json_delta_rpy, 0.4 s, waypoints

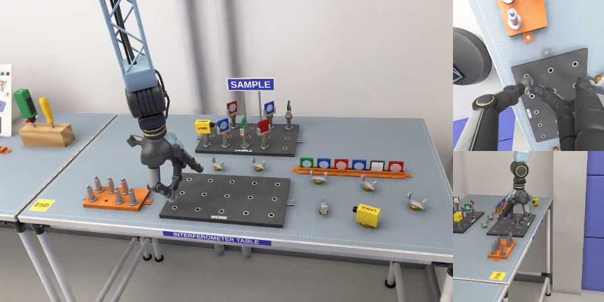R 629 -261 88, 6 -4 -100, 86 -51 7, 10, tips 0 -18 175, 30 103 174, 0 15 178, -30 103 174. Base. Camera -279 -472 737, 85 4 -52, -1 -100 -10

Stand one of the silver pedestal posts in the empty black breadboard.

{"arm": {"position": {"x": 1.1, "y": -0.2, "z": -1.5}, "grip": 0.00, "thumb": {"thumb_x": 0.0, "thumb_y": 12.5, "thumb_z": -4.9}, "index": {"index_x": 0.0, "index_y": 5.3, "index_z": -3.6}, "middle": {"middle_x": 0.0, "middle_y": -19.8, "middle_z": -8.8}, "ring": {"ring_x": 0.0, "ring_y": 5.3, "ring_z": -3.6}}}
